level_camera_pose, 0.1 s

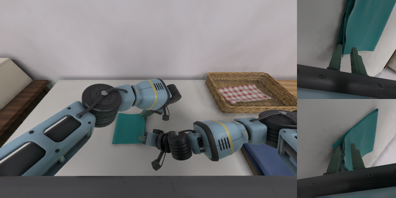R -26 516 183, -63 69 36, -75 -66 -5, 20. L -25 517 316, -64 77 -7, -76 -64 -6, 20. Base. Head 0 50. Camera 545, 0 77 64, 100 0 0
R494629296437569536425434495020 L494629329436577493424436494020 B500500500 E500500

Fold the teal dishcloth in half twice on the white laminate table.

R496629296440572536422437495020 L496629329440580493420440494020
